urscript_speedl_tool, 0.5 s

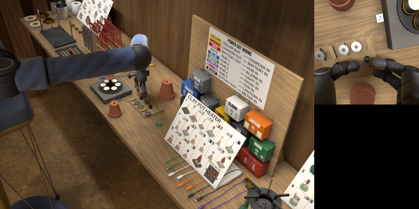R -79 1381 1818, 0 100 0, -30 0 95, 31, tips 0 -28 158, 15 26 160, -15 25 160. Base. Camera 1439, 1 63 78, 100 -1 0

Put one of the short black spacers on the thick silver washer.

speedl(in_tool([0.001, -0.004, 0.070, 0.00, 0.00, 0.00]), a=5)
rq_move(211)
set_thumb([0.000, 0.006, -0.002])
set_index([0.000, -0.005, -0.003])
set_middle([0.000, -0.005, -0.002])
set_base([0.000, 0.000, 0.000])
